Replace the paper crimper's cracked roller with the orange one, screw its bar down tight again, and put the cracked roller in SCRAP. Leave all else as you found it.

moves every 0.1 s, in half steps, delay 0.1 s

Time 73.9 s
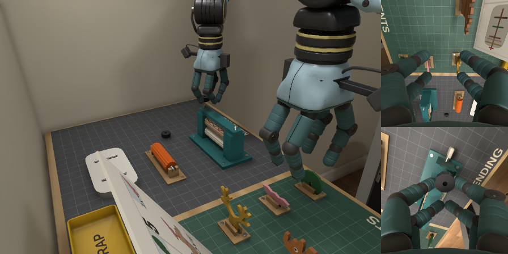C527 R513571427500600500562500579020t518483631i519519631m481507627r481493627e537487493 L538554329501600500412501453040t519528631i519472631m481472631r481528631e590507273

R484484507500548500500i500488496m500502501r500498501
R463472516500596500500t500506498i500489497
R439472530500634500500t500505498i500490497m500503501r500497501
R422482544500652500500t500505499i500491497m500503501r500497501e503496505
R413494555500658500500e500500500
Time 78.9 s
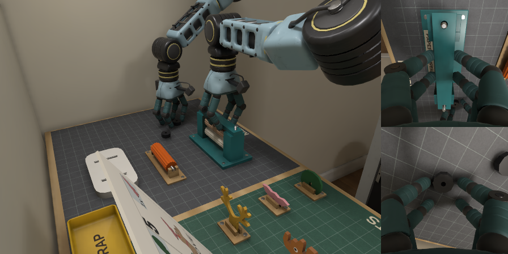C527 R483599453500600500440500420036t519473631i519526631m481525631r481475631e537502487 L519580410500600500411500454022t519518631i519480632m481481632r481519631e553518341

Rt499501500 Lt500474486i500539475m500539475r500462476
Lt500474485i500540473m500540473r500461474
Lt500473485i500542471m500541471r500460472
Rt500501500 L501486498t500472484i500543470m500542470r500459471
L503464497i500543469m500543469r500458470
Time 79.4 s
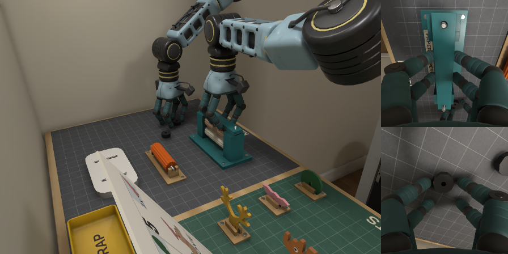C527 R483599453500600500440500420035t518474631i519526631m481525631r481475631e537502487 L519580410500600500411500454019t519517630i519482631m481482631r481517630e553518341

R503488500t501502500 L505434494t500471484i500544468m500543468r500458469
R503466500 L509406486
R501430498502504501500t500498500i500502500m500503500r500497500 L523406457
R503396497500512500500t500497500 L544430412e504506407
R510370488500520500500 L563460373
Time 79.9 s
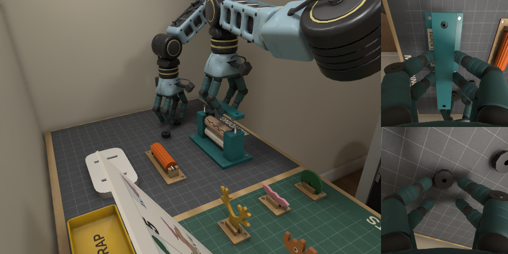C527 R483595453500600500440500420034t519475631i519526631m481526631r481475631e538500489 L519568408500600500411500454019t519517630i519482631m481482631r481517630e550515337

R523354472500524500500 L572482350
R547366446500526500500 L577492341
R576400415500528500500e504462517 L579498339
R599438390501528498500e493484496 L579500342
R613470376501528498500e481500479 L579500345
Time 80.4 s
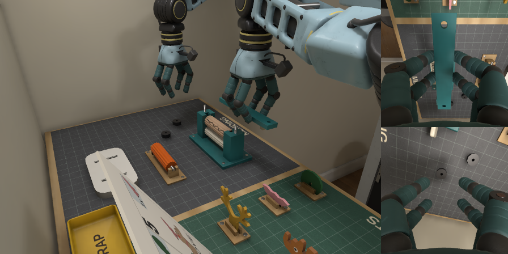C527 R489570446499600500429499430039t519472631i519527631m481528631r481472631e541490497 L532563381499600501411500454019t519517630i519482631m481482631r481517630e558518309

R620488368500528497500e471512463 L572500360
R619498365498528499500 L561500382
R605510382498528499500 L545500415
R582528410498526499500 L528500450
R556534442498522499500
